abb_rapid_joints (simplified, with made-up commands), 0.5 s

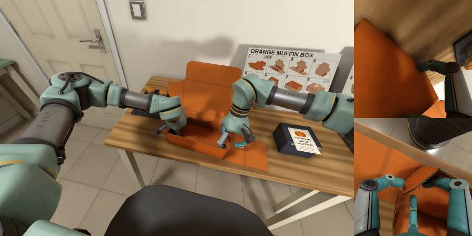R joints 90 25 -95 92 -115 105 130, 486 -93 46, -16 2 -99, 12 99 0, 40, tips 0 -28 133, 24 14 132, -24 14 133. L joints 89 32 -105 110 -152 86 142, 564 130 18, 49 0 -87, 16 98 10, 5, tips 0 18 132, 5 -4 132, -7 -3 132. Torso joints 286. Base. Head 14 44. Camera 103 21 525, 70 17 -70, 24 -97 0
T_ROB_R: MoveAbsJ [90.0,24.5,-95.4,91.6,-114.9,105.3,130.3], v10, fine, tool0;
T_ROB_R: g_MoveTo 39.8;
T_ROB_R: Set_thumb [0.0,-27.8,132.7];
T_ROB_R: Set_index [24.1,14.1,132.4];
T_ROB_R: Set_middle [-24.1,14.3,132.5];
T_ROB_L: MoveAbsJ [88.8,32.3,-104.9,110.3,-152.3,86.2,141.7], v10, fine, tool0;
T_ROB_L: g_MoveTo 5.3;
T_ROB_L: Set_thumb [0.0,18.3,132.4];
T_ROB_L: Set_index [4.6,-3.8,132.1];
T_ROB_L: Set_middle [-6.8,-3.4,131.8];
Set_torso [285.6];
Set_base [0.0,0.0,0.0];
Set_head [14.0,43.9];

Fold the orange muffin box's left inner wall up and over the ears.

T_ROB_R: MoveAbsJ [89.7,24.2,-95.5,90.9,-114.2,105.7,130.0], v10, fine, tool0;
T_ROB_R: g_MoveTo 40.0;
T_ROB_R: Set_thumb [0.0,-28.6,132.8];
T_ROB_R: Set_index [23.7,14.0,132.4];
T_ROB_R: Set_middle [-23.9,14.3,132.6];
T_ROB_L: MoveAbsJ [87.5,31.6,-105.8,109.9,-154.7,86.3,143.5], v20, fine, tool0;
T_ROB_L: g_MoveTo 0.0;
T_ROB_L: Set_thumb [0.0,13.6,130.0];
T_ROB_L: Set_index [-0.2,0.8,128.3];
T_ROB_L: Set_middle [-1.6,-0.2,128.7];
Set_base [0.0,-0.1,0.0];
